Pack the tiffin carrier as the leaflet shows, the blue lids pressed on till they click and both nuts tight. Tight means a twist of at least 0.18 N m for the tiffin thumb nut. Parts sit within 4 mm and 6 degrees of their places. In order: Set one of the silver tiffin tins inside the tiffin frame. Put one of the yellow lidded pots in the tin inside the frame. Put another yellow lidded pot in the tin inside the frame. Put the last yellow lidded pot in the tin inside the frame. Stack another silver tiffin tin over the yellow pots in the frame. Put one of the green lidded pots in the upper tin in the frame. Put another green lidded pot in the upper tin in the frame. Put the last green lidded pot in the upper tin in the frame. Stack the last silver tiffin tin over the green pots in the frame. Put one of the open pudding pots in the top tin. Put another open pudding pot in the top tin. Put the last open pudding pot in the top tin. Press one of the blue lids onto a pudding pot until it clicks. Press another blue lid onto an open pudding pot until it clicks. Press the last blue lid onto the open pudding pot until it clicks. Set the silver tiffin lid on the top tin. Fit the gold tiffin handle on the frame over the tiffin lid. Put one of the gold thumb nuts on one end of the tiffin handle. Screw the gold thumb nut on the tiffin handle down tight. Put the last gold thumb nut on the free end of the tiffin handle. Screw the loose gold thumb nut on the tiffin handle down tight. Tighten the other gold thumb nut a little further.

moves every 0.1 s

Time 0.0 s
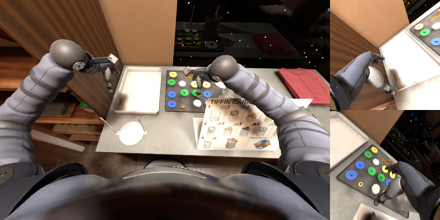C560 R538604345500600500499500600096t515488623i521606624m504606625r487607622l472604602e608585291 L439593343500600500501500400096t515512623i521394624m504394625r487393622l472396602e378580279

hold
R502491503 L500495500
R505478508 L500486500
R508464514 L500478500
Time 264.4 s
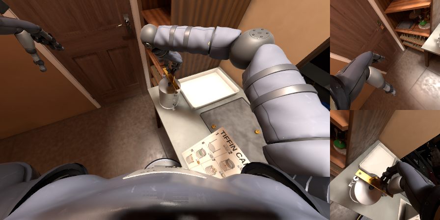C560 R506600370500600500590500545009t515534624i523558625m506558626r490543556l478541551e554543321 L398560340500600500501500400096t515512623i521394624m504394625r487393622l472396602e362554257

hold
hold
R501499500
hold
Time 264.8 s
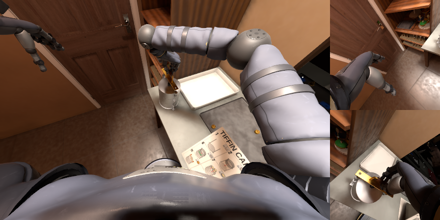C560 R505600370500600500589500545009t515534624i523558625m506558626r490543556l478541551e553543321 L397560340500600500501500400096t515512623i521394624m504394625r487393622l472396602e362554257

hold
hold
hold
hold
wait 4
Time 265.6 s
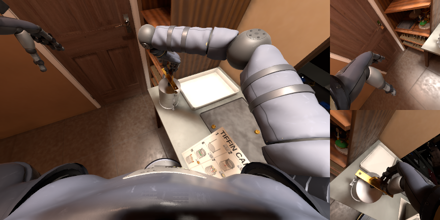C560 R505600370500600500589500545009t515534624i523558625m506558626r490543556l478541551e553543321 L398560340500600500501500400096t515512623i521394624m504394625r487393622l472396602e362554257

R501505500500499499500
R501510500501498499500
R501514500501497499500
R501514500501497500500
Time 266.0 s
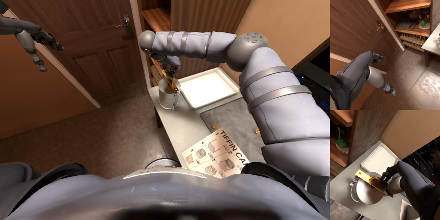C560 R505604370501600500588499547009t515534624i523558625m506558626r490543556l478541551e553545321 L398560340500600500501500400096t515512623i521394624m504394625r487393622l472396602e362554257

R501511500
R501508500
hold
R500501499
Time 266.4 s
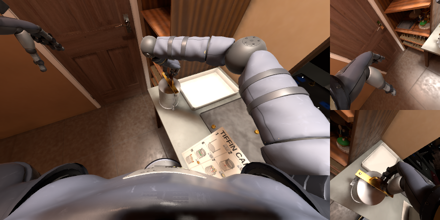C560 R506608370501600501588499548009t515534624i523559625m506558626r490543556l478541551e554547321 L397560340500600500501500400096t515512623i521394624m504394625r487393622l472396602e362554257

hold
hold
hold
R500502500
R500505500
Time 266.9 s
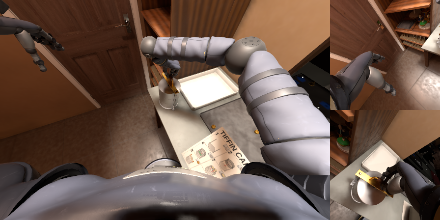C560 R506609370501600501588499548009t515534624i523558625m506558626r490543556l478541551e553548321 L398560340500600500501500400096t515512623i521394624m504394625r487393622l472396602e362554257

R500505500
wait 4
Rt500509498i499496499m500495498
Rt501500500i500499500m500499500
Rt500498500i500502500m500502500
Rt500498500i500503500m500503500
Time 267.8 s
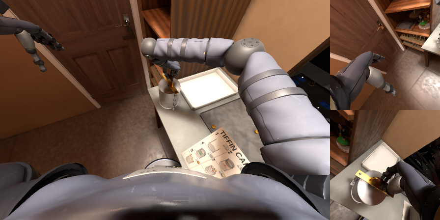C559 R505610370501600501588499548013t515532625i523560625m506559626r490543556l478541551e553548321 L398560340500600500501500400096t515512623i521394624m504394625r487393622l472396602e362554257

Rt500497500i500504500m500504500
Rt500493500i500507500m500509500r500499502l500499501
Rt500494499i500505500m500507499r500500504l501498505
Rt500496499r500499504l500499504
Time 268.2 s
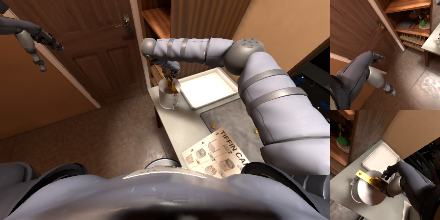C560 R505610370501600501588499548026t515526624i523566625m506567626r490543559l479540553e553548321 L397560340500600500501500400096t515512623i521394624m504394625r487393622l472396602e362554257

Ri500501500r500498506l500499503
Rr500498505l500499504
Rr500500503l501499504
R500499500r500500502l501500504
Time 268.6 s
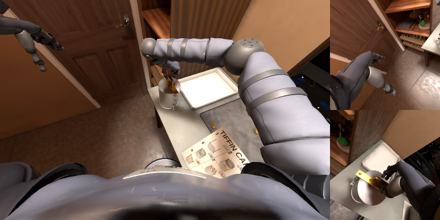C560 R505610370501600501588499548027t515526624i523567625m506568625r490541564l479539558e553548321 L398560340500600500501500400096t515512623i521394624m504394625r487393622l472396602e362554257

R500497500r500500502
R501493500t500501500
R501489500r500499501
R500488500
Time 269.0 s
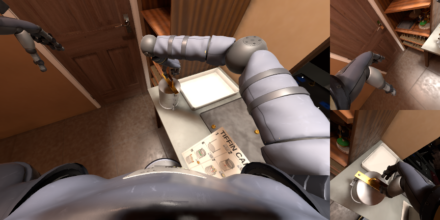C560 R506607370501600501588499548026t515526624i523567625m506568625r490540566l479539560e554547321 L398560340500600500501500400096t515512623i521394624m504394625r487393622l472396602e362554257

R499491499
R500496499
hold
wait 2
Rt500498501i500503501m500499500
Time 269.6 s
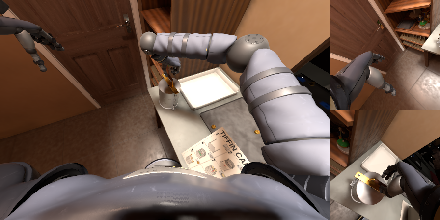C560 R506605370501600501588499548026t515527624i523567625m506568625r490540566l479539560e554546321 L398560340500600500501500400096t515512623i521394624m504394625r487393622l472396602e362554257

Rt500491502i499512502m500492496
Rt500477502i497525502m499479477
Rt500468500i494531499m500477461
Rt500470497i493527496m500486458
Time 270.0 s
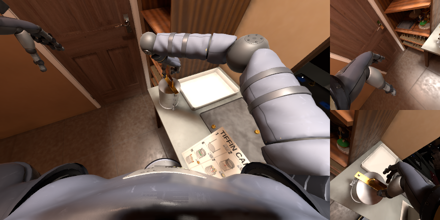C560 R506605370501600501588499548048t515506626i521591628m505547603r490540566l479539560e554546321 L398560340500600500501500400096t515512623i521394624m504394625r487393622l472396602e362554257

Ri497515496m501496475
Ri497506498m501500487
hold
hold
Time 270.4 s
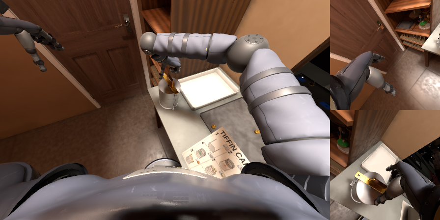C560 R506605370501600501588499548071t515488623i516604624m506544576r490540566l479539560e554546321 L398560340500600500501500400096t515512623i521394624m504394625r487393622l472396602e362554257

R506490503t500505501i499498500
R514481507t501514501i500489501e511486499
R528478512t500516501i500488501e520485499
R540481516t500513500i500490500e529486497
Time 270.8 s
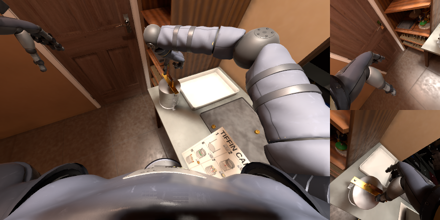C560 R512599373501600501588499548054t515500624i515594626m506543575r490540566l479539560e559542321 L398560340500600500501500400096t515512623i521394624m504394625r487393622l472396602e362554257

R548486518t500512500i500491499
R552492516t500514500i500489500
R553496513500501500500t500507500i500488500
R554500511t500504500i500495500
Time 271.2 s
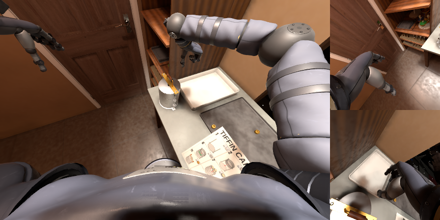C560 R533595380500600501588499548033t515514624i515581625m506543575r490540566l479539560e574539318 L397560340500600500501500400096t515512623i521394624m504394625r487393622l472396602e362554257

R554502507t500502500i500495500e538499488
R555503503e539497485
R554503499t500499500i500499500e539500483
R554505496t500504500i500495500m500500499r500500499l500500499e538501481
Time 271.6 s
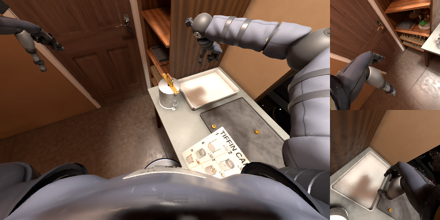C560 R556596382500600501588499548030t515516624i515577625m506543575r490540566l479539560e591539313 L398560340500600500501500400096t515512623i521394624m504394625r487393622l472396602e362554257

R553507492500501500500t500502500i500499500r499500500l500499500e538502478
R553508487t500504500i500495500l500500499e537502476
R551509483t500499500i500501500r500500501l500500501
R550510480t500499500
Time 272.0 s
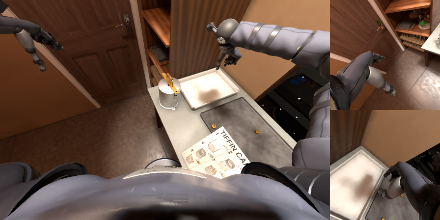C560 R578599377500600501588499547026t515518624i515574625m506543574r490540566l479539559e607540302 L397560340500600500501500400096t515512623i521394624m504394625r487393622l472396602e362554257

R548512476t500499500
R546513473i500501500
R544514470499501500500e530504464
R542516468e527503463
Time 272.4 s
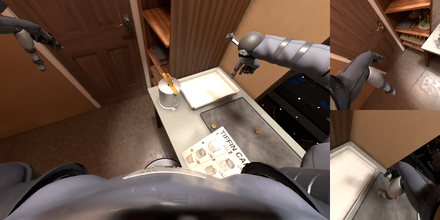C560 R598605366500600500589500546028t515517624i515576625m506543574r490540566l479539560e621543288 L397560340500600500501500400096t515512623i521394624m504394625r487393622l472396602e362554257

R540516467
R538517465
R536519463
R535520462500501500500
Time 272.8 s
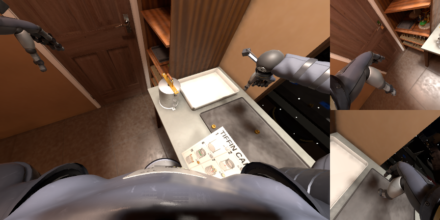C560 R615613351500600500589500546028t515517624i515576625m506543574r490540566l479539560e631546270 L397560340500600500501500400096t515512623i521394624m504394625r487393622l472396602e362554257

R533522462
R531523461
R529525461
R527526461
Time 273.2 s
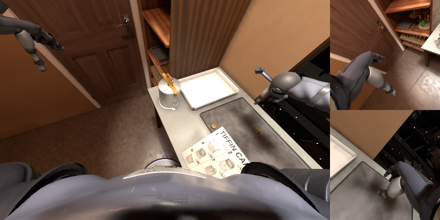C560 R628623334500600500589500546028t515517624i515576625m506543574r490540566l479539560e636550252 L397560340500600500501500400096t515512623i521394624m504394625r487393622l472396602e362554257

R526528461
R524531462
R522534464
R519538467
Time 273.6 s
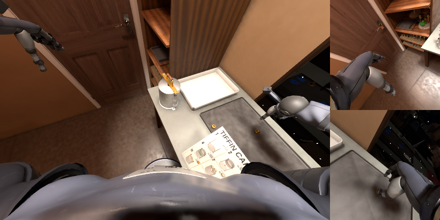C559 R639636318500600500589500546028t515517624i515576625m506543574r490540566l479539560e637550238 L397560340500600500501500400096t515512623i521394624m504394625r487393622l472396602e362554257

R516541473
R512541479
R506534488
R503524494
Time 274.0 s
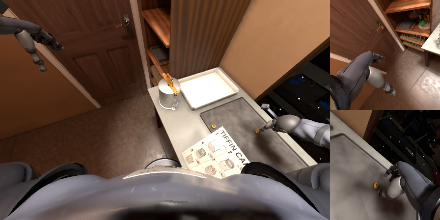C560 R644652309500600500589500546028t515517624i515576625m506543574r490540566l479539560e637551239 L397560340500600500501500400096t515512623i521394624m504394625r487393622l472396602e362554257

R501512499
R500504499
hold
hold
